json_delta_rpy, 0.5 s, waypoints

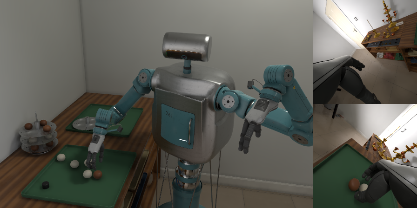R 468 -208 75, 0 0 -100, 95 33 0, 45, tips 15 17 124, 21 77 126, 4 77 126. L 358 440 402, 0 0 -100, -100 0 0, 96, tips 15 12 123, 21 -106 124, 4 -106 125. Base. Camera 1150 709 841, -71 -59 -38, -65 76 2

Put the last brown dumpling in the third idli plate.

{"right": {"position": {"x": -3.7, "y": 7.6, "z": -3.3}, "rotation": {"roll": -0.7, "pitch": -0.1, "yaw": 1.6}, "grip": 0.48, "thumb": {"thumb_x": 0.0, "thumb_y": -1.0, "thumb_z": 0.0}, "index": {"index_x": 0.0, "index_y": 1.0, "index_z": 0.0}, "middle": {"middle_x": 0.0, "middle_y": 0.1, "middle_z": 0.0}}, "left": {"position": {"x": 0.1, "y": -0.1, "z": 0.1}}, "base": {"forward": -0.2, "left": -0.1, "turn_left": 0.0}}
